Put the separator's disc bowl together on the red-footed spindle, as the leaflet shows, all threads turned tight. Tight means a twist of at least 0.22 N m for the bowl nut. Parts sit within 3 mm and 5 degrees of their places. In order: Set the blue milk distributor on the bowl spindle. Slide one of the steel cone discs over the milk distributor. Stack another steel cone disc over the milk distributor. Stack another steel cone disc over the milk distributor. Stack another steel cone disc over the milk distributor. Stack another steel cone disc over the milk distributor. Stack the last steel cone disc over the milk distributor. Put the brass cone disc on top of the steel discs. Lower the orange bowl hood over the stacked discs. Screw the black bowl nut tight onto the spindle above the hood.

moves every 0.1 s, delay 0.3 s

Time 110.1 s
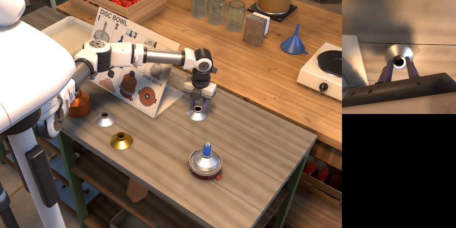C543 R530766540500600500592500461034e442694524

R502464468
R502467459
R502473454
R503476452
R503478450
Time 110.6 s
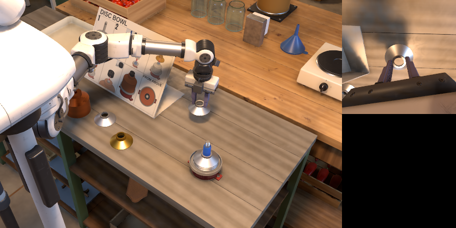C543 R530749527500600501592500461034e440685525

R503479450
R502480449
R502480449e516493495
R503480449e518495494
R503482450e519492493
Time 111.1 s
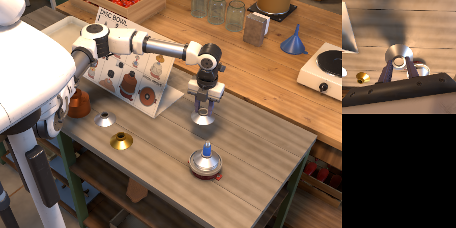C543 R531737501500600501592500461034e444679524

R503485452e520491492
R502489455e521494491
R502497466
R501505479
R500505491
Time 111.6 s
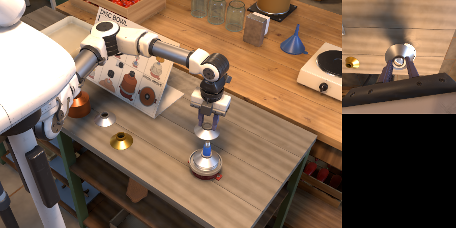C543 R532728475500600500592500461034e455675520

hold
R500500500
hold
R500501500
R500508500
R500516500
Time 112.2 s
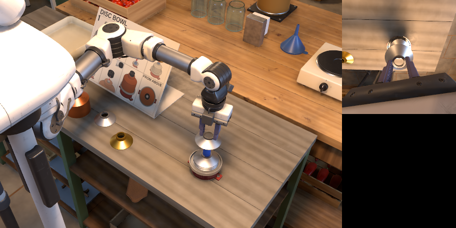C543 R532730470500600500592500461034e457676519

R500522500500500499500
R500525500
R500522500
R500518500
R500519500
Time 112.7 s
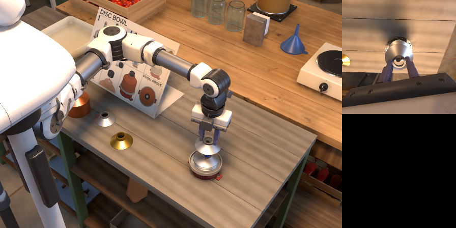C543 R532738470500600500592500461034e457680519

R500521500
R500518500
R499512500
R500506500
hold
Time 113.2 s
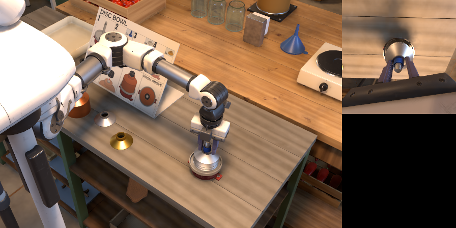C543 R532748470500600500592500461034e457685519

hold
hold
R500501500500500500524
hold
hold
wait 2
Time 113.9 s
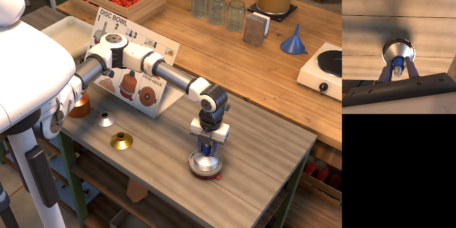C543 R532750470501600500592499461034e457685519

hold
R500495500
R500487500
R496474503
R490462507
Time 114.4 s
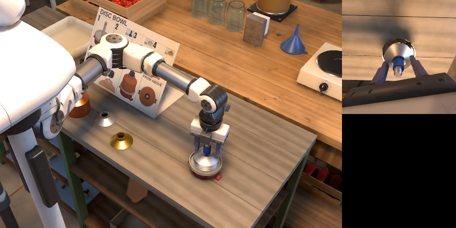C543 R532750470500600500592500461058e457685519

R479461514e478485509
R467471521e463490514
R458486528
R453500531
R452509531
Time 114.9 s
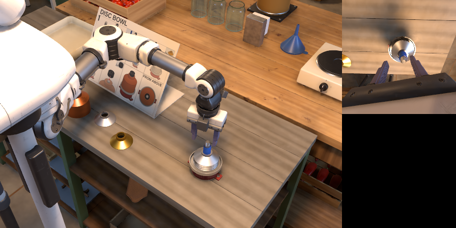C543 R526734474501600500592499461058e448678523

R453514531499500501500
R453515531
R453516530e441510498
R454515530e441510493
R454515530e442508490
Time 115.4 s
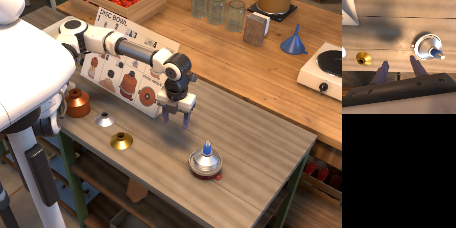C543 R502736490501600500592499461058e417680528

R453515530e443506485
R453516531e444508482
R453515531
R453516530
R454515530
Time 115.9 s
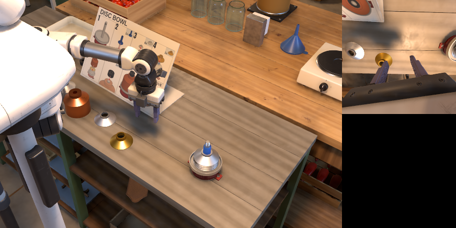C543 R477744506501600500592499461058e386685522

R454517530
R456519529e464506474
R459522527
R467522521
R479520513
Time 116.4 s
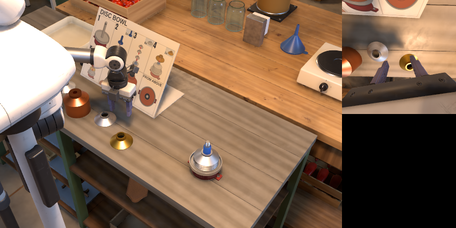C543 R453753522500600500592500461058e363686509

R491514506
R497507503
hold
R500500500
hold
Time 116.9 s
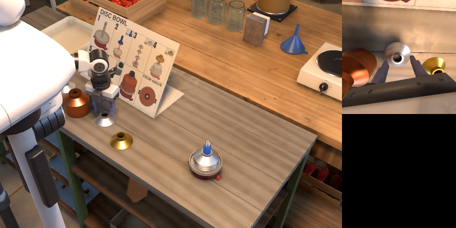C543 R441763530500600500592500461058e357689503

hold
R499504501500500500490
R499508502
R499509501499500500500
R500508500
R500505500
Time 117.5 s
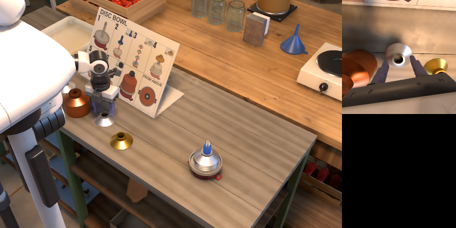C543 R441764531500600500592500461058e357690503

hold
hold
R500500500500500500474
hold
hold
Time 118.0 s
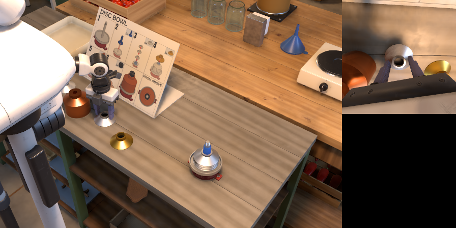C543 R441767531500600500592500461048e357691504

hold
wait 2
R501493499
R505486497
R517479490e508496508
R529478481
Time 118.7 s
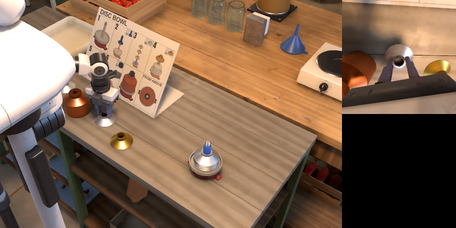C543 R441766531500600499592500461034e357690503

R538478475
R541480473
R543481472500500500500
R544483472
R544483472e542500523
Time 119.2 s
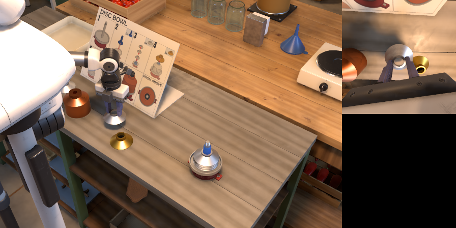C543 R456755521500600500592500461034e367687512

R543483471
R543483471
R544483472
R544484472500500500500
R543483471
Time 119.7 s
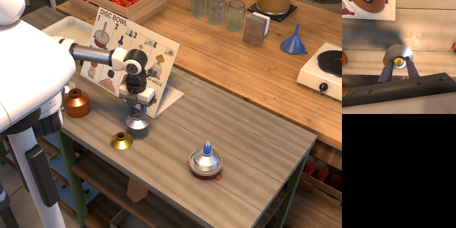C543 R478745506500600500592500461034e390685523

R543483471
R544483471
R544484472e556495500
R543484472
R543484472501500499500
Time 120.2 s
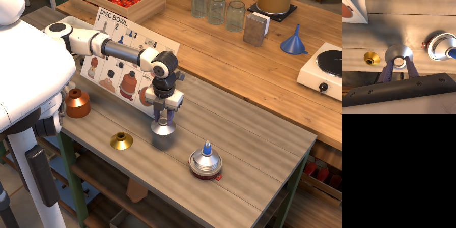C543 R501737490500600499592500461034e420681528

R543485471
R542488472
R539493475
R528500482
R517505488
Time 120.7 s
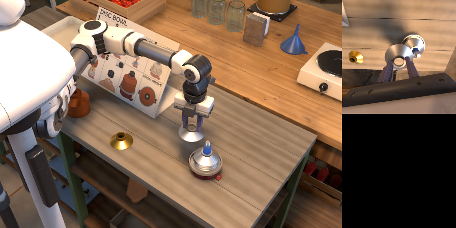C543 R524729475500600500592500461034e448676523

R508505495
hold
hold
hold
R499507500
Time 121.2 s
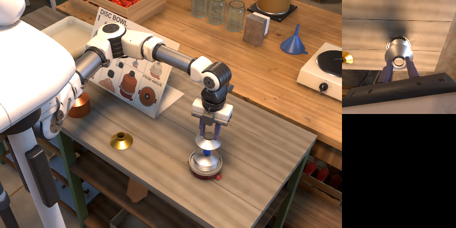C543 R532730470500600500592500461034e457676519

R499515500
R499522500
R499524500
R499522500
R500517500
R500516501
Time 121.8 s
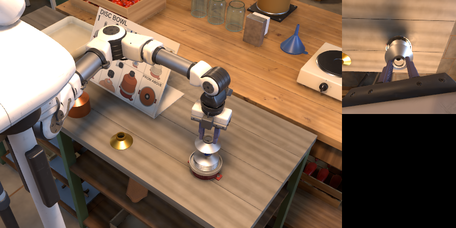C543 R532737470500600500592500461034e457680519

R500516500
R500515500
R500511500
hold
hold
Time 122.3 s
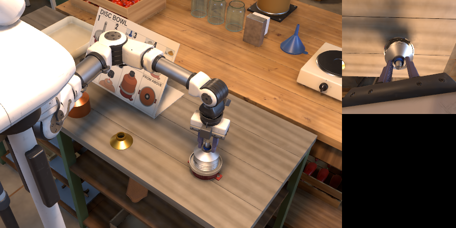C543 R532746470500600500592500461034e457684519

R500502500500500500524
hold
hold
hold
hold
hold
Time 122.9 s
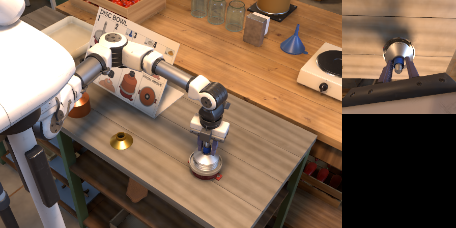C543 R532748470500600499592499461040e457685519

hold
R500494500
R500486500e502496499
R496474504e496490502
R491464509e490484506
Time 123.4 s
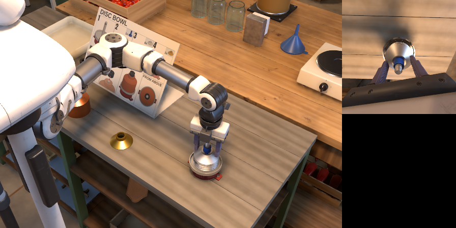C543 R532747470500600500592500461058e457685519

R482463518500499500500e478481509
R472472528500498501500e465487513
R465484536500497501500
R462495538500497500500
R461503539500497500500
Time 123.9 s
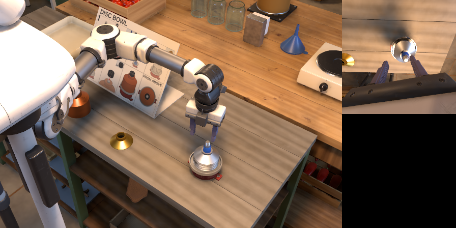C543 R525732477500600500592500462058e448678523

R461507539500497501500
R461509539500497501500
R461510538500497500500
R461510538500497500500e449509498
R461509538500496500500e452508496
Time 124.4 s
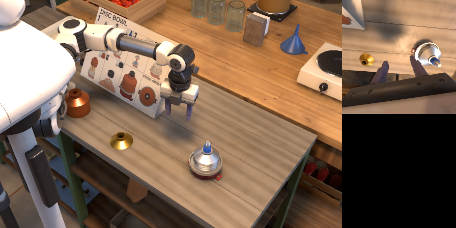C543 R505733498500600500594500467058e420678528

R460509537500496501500e453507492
R459509537500497501500
R458510536500497500500
R458510535500497500500
R458509534500497500500
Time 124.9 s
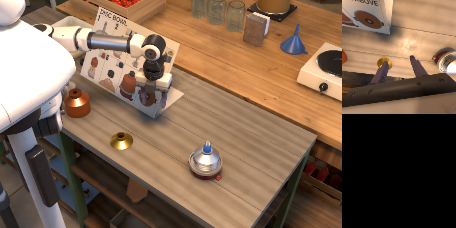C543 R484738517500600500596500473058e395682525

R457509534500497500500
R456510533500497501500e465506482
R456510532500497501500e469507482
R456509532500497500500
R455509531500497500500
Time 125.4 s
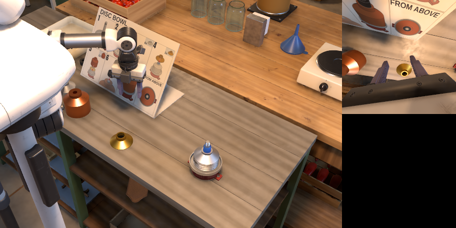C543 R461743536500600500598500478058e374684516

R454509530500496500500
R453510529501496501500
R453509529501497501500
R453509528500497500500e484506485
R453509528500497500500
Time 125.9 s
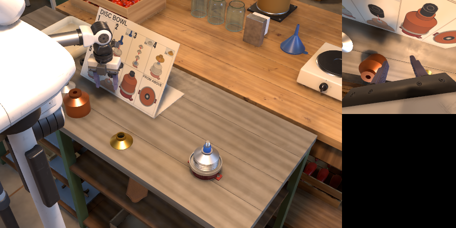C543 R438748552500600500599500484058e360686507

R453510528500497500500
R453510527500497500500
R453511527500497500500
R455514526501497501500
R459517524501497501500
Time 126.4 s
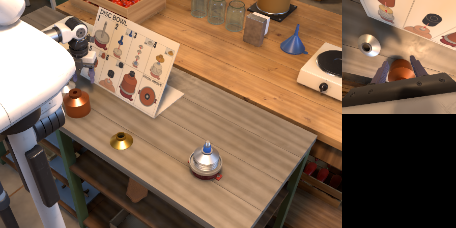C543 R413753567500600499599499490058e353688500

R469518519
R481517512
R492512505
R497505502
hold
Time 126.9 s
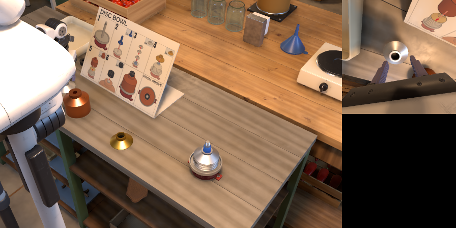C543 R395761578500600500600500493058e353691499

R500500500
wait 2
R500504500500500500490
R500508500
R500509500
R500508500
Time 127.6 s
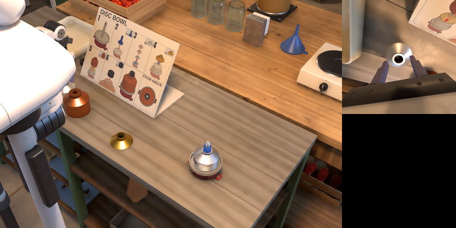C543 R394763579500600500600500493058e353692499

R500505500
hold
hold
R500500500500500500474
hold
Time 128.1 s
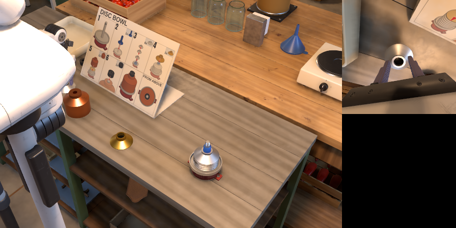C543 R394766579500600500600500493048e353693500

hold
hold
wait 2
R500491500e499500499
R500481500
R501467499
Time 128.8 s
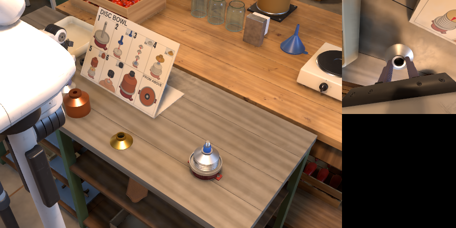C543 R394766579500600500600500493034e353693500

R505456497
R514452490
R522455483
R531464476
R538474471499499499500
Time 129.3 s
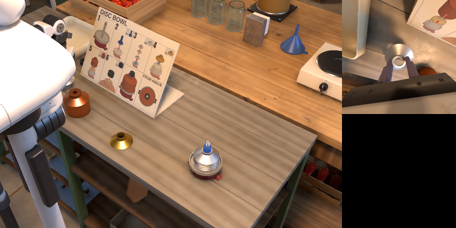C543 R395751578500600500600500493034e352685499

R542484468
R544491467
R545495466e506500507
R545497465e510502510
R545497465
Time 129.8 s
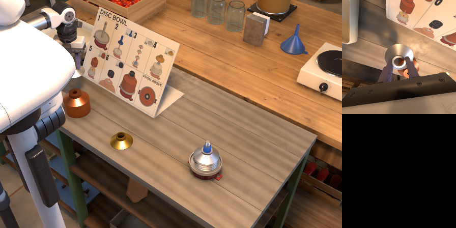C543 R413736563500600500600500494034e351679499

R545497466
R545496466
R545497465
R544497466
R544497466
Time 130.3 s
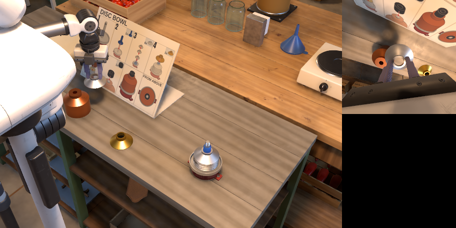C543 R437734545500600500600500494034e358678505

R545497466e531499522
R545497466e536500523
R545497466500500500500e538497522
R545497465e542496521
R545497466e546498520
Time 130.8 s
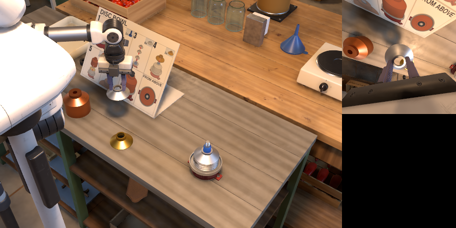C543 R460733526500600500600500494034e373677516

R545496466
R544497465
R544497465
R545497466
R545497466
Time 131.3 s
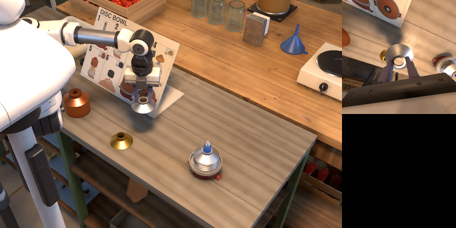C543 R484731508500600499600500494034e398674526

R545497466501500500500
R545497466
R545497466
R544497466
R542498467
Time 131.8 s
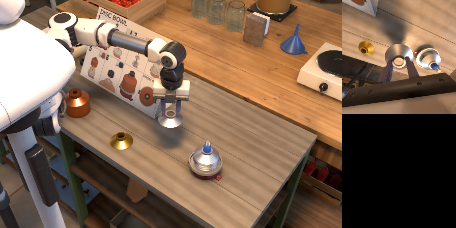C543 R507730490499600500600501494034e429672527

R539500470
R530501477
R520502484500501499500
R509502492
hold
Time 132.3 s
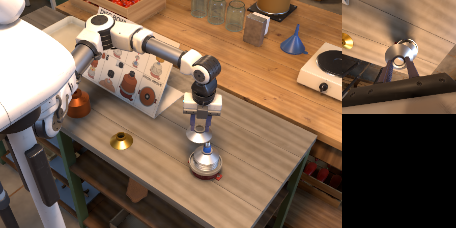C543 R529729473499600500600501494034e454671520

hold
hold
R500508500
R499518499
R499525499
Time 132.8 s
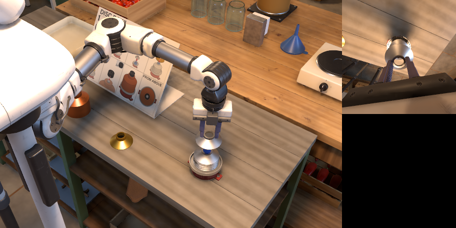C543 R532730470500600500600500493034e457671519

R499526500
R500522501e501514500
R500519500e501512500
R500515500501500500500e501509500
R500511500
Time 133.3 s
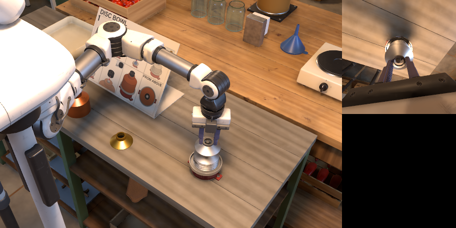C543 R532740470500600499600500493034e457677519

R500507500
hold
hold
R500501500500500500524
hold
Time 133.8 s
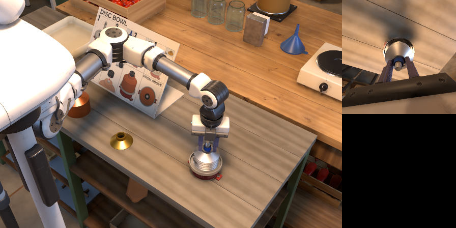C543 R532746470500600500600500493034e458680519

hold
hold
hold
hold
R500495500
R500488500
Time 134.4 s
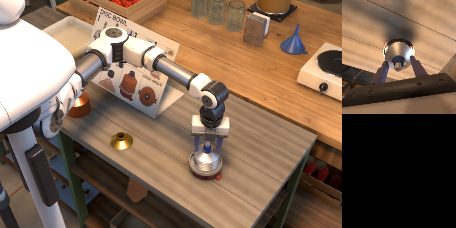C543 R532746470500600500600500493058e458680519

R495477502
R487468506
R475470512
R462482517
R453497520
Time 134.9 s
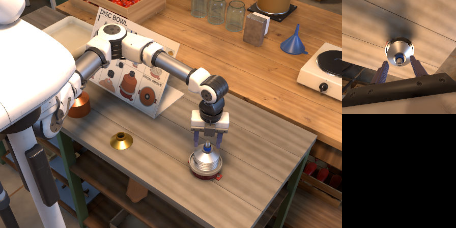C543 R530737471500600500600500493058e455675520

R451508521
R452514521
R453517520e446512507
R453518520499500501500
R453519520
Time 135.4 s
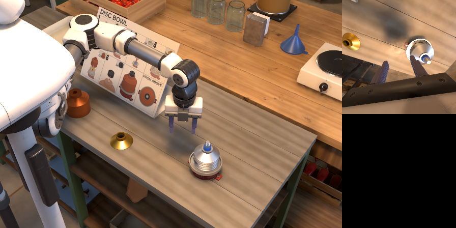C543 R507736481501600501600499493058e430674527

R453518521
R453518520
R453519520
R453521520
R456522519
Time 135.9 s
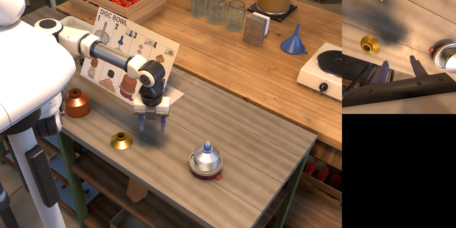C543 R482746492500600500600500493058e400678526

R460524517
R469523513500500500500
R481520508e479511488
R491514504
hold
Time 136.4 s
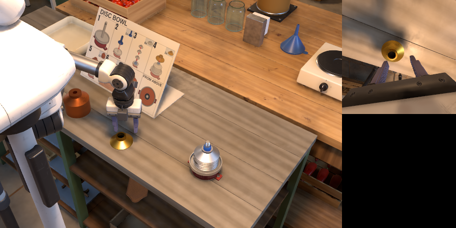C543 R461757501500600500600500493058e374681517

hold
R500500500
hold
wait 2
R500505500500500500490
R500511500
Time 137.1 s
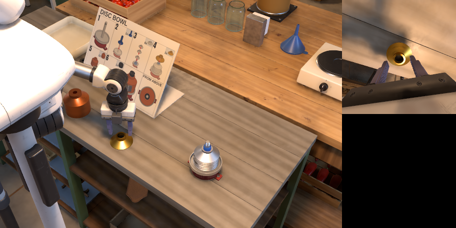C543 R459761502500600500600500493058e372683515

R500513500
R500511500
R500507500
hold
hold
R500500500499500500474
